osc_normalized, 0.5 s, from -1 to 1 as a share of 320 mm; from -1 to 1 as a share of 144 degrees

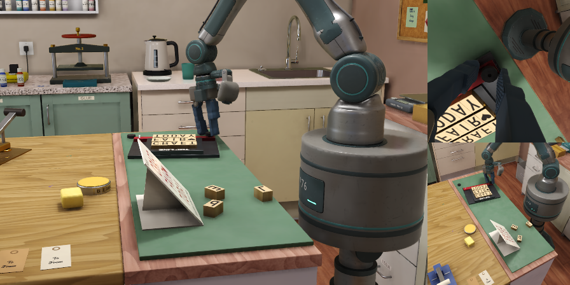R 344 -306 50, -10 18 -98, -52 83 20, 34. Base. Camera 817 1267 429, -28 -93 -24, -96 29 0

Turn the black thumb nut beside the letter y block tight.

[-0.022, -0.047, 0.001, -0.004, -0.001, 0.442, 0.24, 0.000, 0.000, 0.000]
